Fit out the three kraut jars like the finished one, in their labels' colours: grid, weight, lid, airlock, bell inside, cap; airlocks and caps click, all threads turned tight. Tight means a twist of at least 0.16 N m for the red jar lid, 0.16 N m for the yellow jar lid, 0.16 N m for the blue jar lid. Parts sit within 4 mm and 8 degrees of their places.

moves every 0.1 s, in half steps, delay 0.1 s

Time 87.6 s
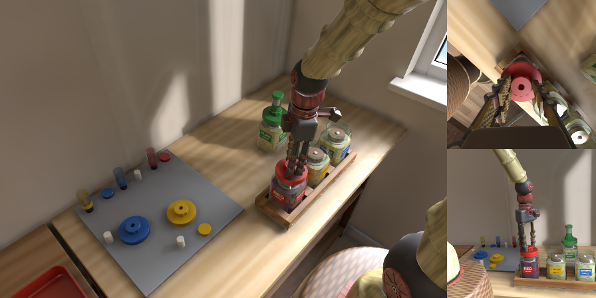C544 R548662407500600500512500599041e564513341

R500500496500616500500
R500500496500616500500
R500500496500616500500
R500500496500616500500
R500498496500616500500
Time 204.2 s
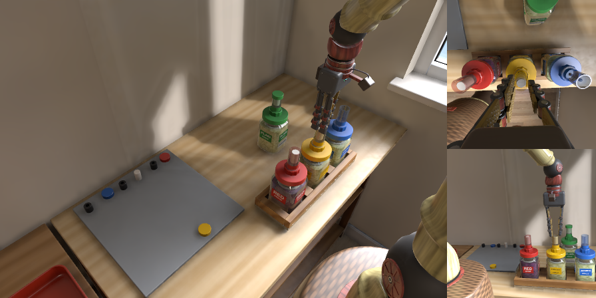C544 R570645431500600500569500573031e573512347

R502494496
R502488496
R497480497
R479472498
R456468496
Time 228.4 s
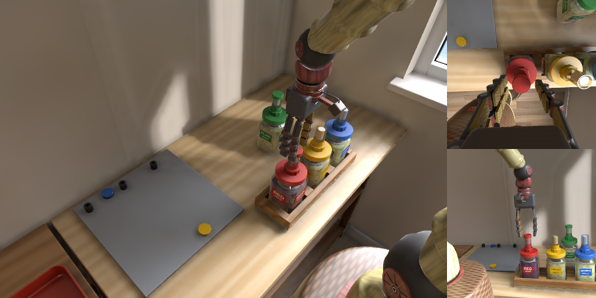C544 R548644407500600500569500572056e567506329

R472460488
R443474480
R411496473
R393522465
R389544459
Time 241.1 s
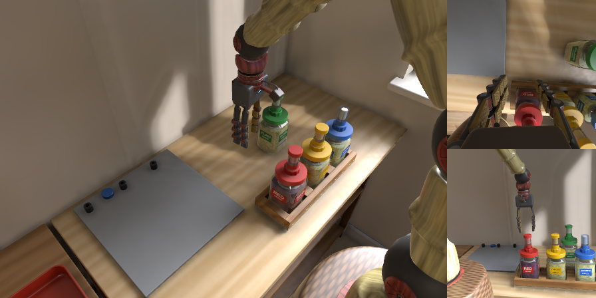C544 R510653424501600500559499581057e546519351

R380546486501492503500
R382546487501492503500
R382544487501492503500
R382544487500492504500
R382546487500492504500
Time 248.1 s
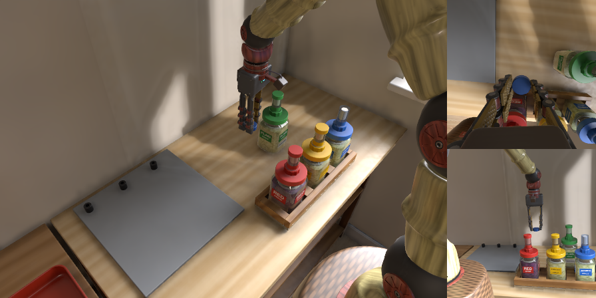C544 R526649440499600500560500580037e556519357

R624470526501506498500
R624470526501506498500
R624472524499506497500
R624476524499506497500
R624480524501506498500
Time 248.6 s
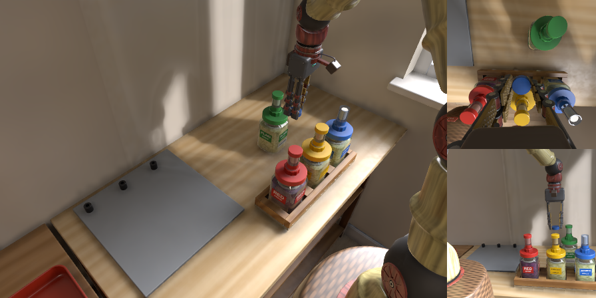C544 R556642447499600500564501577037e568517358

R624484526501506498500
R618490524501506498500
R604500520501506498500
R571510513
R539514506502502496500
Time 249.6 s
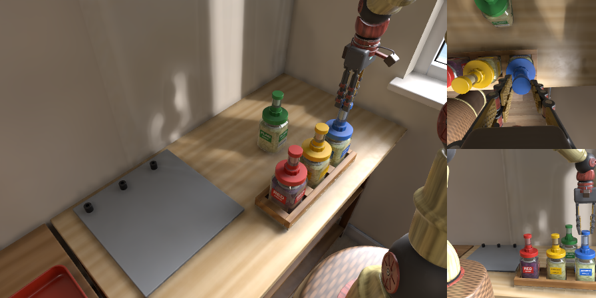C544 R593643455500600500569500573037e582521363

hold
R498496495
hold
hold
R500496496
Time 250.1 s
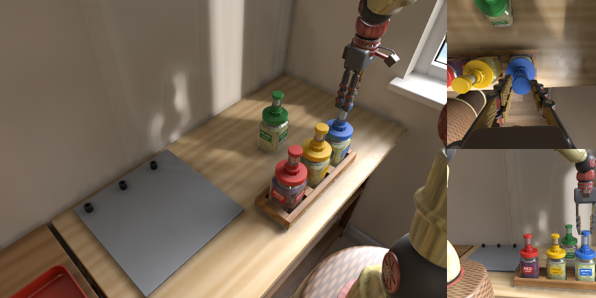C544 R593643454500600500569500573037e582521363

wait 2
R500498496
R500502496
R499504497
R499506497
R499508497
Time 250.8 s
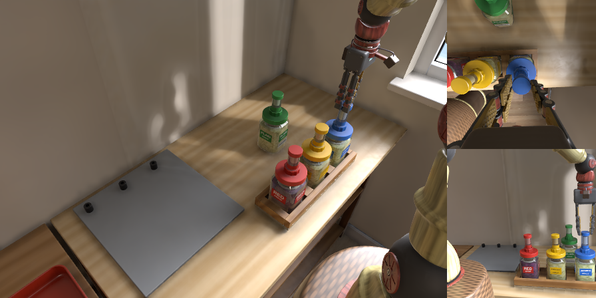C544 R592644454500600500569500573037e582521364

R502510496
R502514496
R500518496
R500522496
R500526496
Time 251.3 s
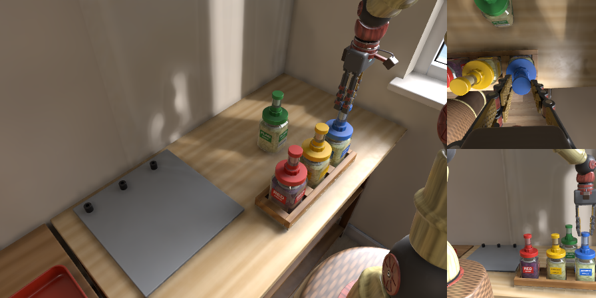C544 R592645454500600500569500573037e582522365

R501512498
R502510496500500500500
R502508496
R502502496
R502498496
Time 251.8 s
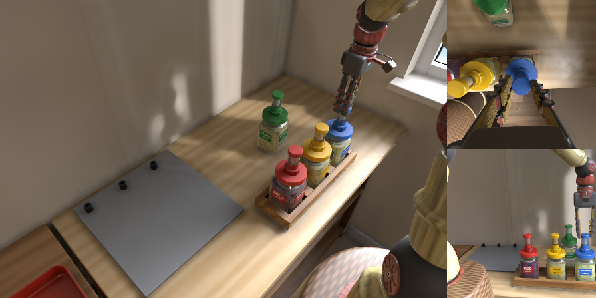C544 R592647454500600500569500573037e582523365

R502494496
R502490496
hold
hold
R500496496
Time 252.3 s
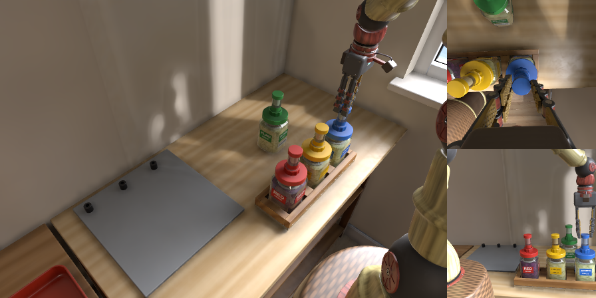C544 R592647454500600500569500572037e582522364

hold
hold
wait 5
R500496496500500500528
hold
hold
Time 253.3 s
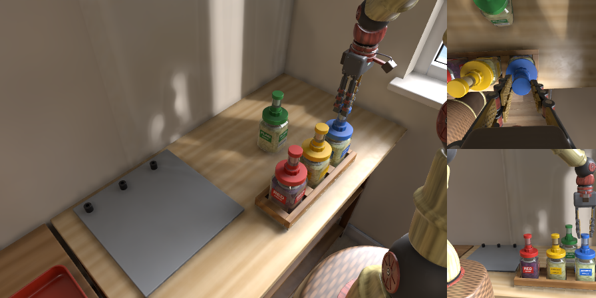C544 R592647454500600500569500572037e582522364

hold
hold
R501496498
hold
hold
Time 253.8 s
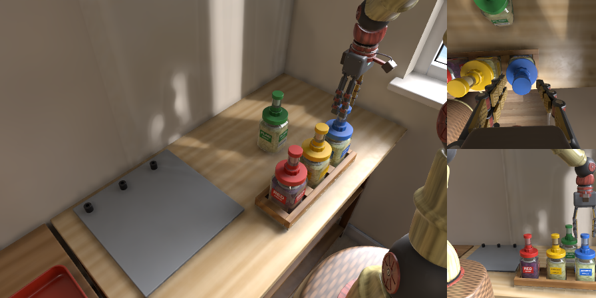C544 R592647454500600500569500572065e582522365

R499492497
R501474498
R501452498
R495430502
R485418509
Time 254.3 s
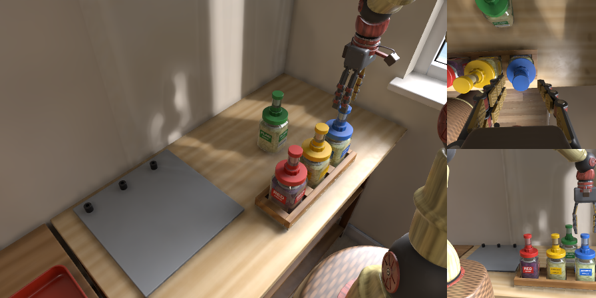C544 R592640454500600500569500572065e582520363

R480418516
R478432517
R482452516
R488472508
R496486500
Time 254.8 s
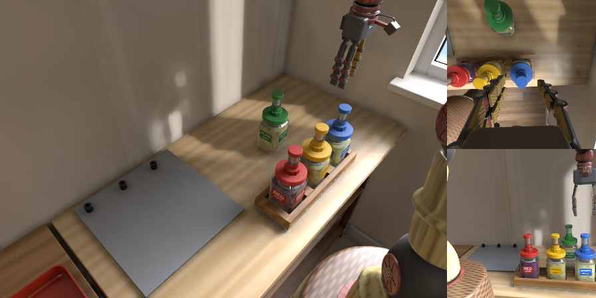C544 R587623459500600500569500572065e579517360

hold
hold
hold
hold
hold
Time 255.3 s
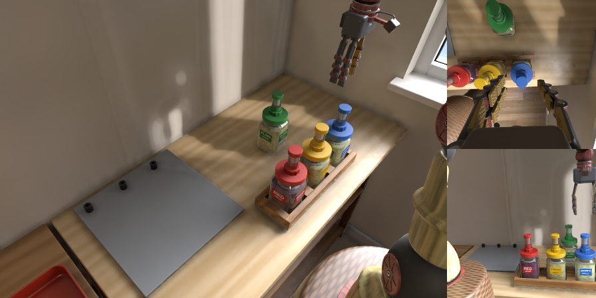C544 R587622459500600500569500572065e579517360

hold
hold
hold
hold
hold
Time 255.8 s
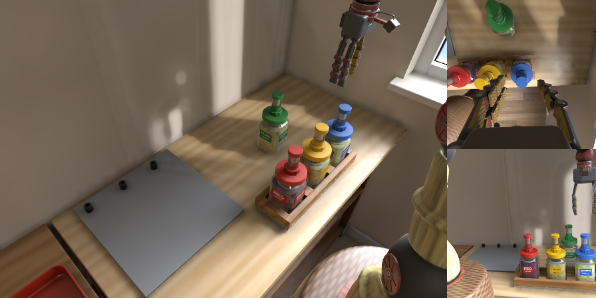C544 R587622459500600500569500572065e579517360

done
